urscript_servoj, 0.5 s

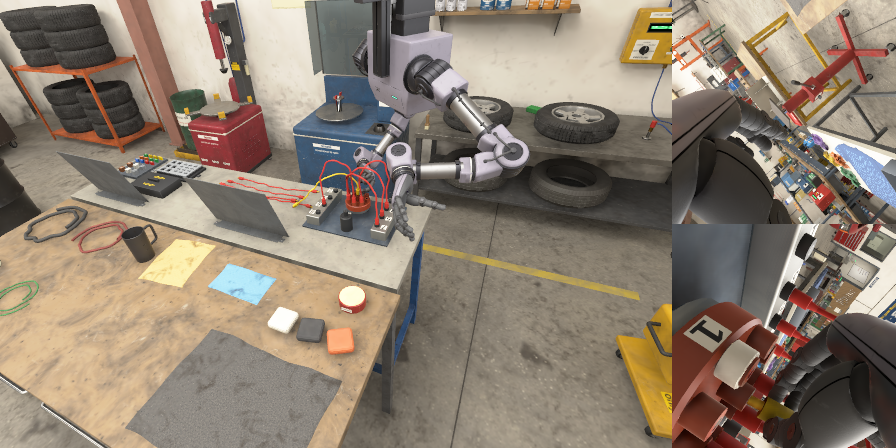R joints -44 4 89 -79 63 -42, 179 -80 129, 87 45 -22, -48 87 -13, 11, tips 15 34 124, 22 61 125, 5 61 124, -12 43 56, -28 40 51. L joints -27 62 131 -18 -101 0, 319 585 446, -25 95 -18, -93 -19 30, 96, tips 15 12 123, 26 -105 124, 5 -106 125, -16 -106 122, -40 -102 103. Torso joints 693. Base. Camera 797 1165 1019, -29 -74 -61, -90 42 -8
servoj([-0.7676, 0.0646, 1.5462, -1.3841, 1.0948, -0.7328]) # right
rq_move(225) # right
set_thumb([0.015, 0.034, 0.124]) # right
set_index([0.022, 0.061, 0.125]) # right
set_middle([0.005, 0.061, 0.124]) # right
set_ring([-0.012, 0.043, 0.056]) # right
set_little([-0.028, 0.040, 0.051]) # right
servoj([-0.4694, 1.0800, 2.2836, -0.3113, -1.7601, -0.0050]) # left
rq_move(0) # left
set_thumb([0.015, 0.012, 0.123]) # left
set_index([0.026, -0.105, 0.124]) # left
set_middle([0.005, -0.106, 0.125]) # left
set_ring([-0.016, -0.106, 0.122]) # left
set_little([-0.040, -0.102, 0.103]) # left
set_torso([0.693])
set_base([0.000, 0.000, 0.0000])

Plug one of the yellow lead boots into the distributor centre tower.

servoj([-0.7450, 0.0695, 1.4928, -1.3664, 1.1008, -0.7635]) # right
rq_move(255) # right
set_thumb([0.019, 0.064, 0.111]) # right
set_index([0.021, 0.043, 0.118]) # right
set_middle([0.005, 0.050, 0.119]) # right
set_little([-0.028, 0.041, 0.051]) # right
servoj([-0.4663, 1.0762, 2.2844, -0.3128, -1.7606, -0.0100]) # left
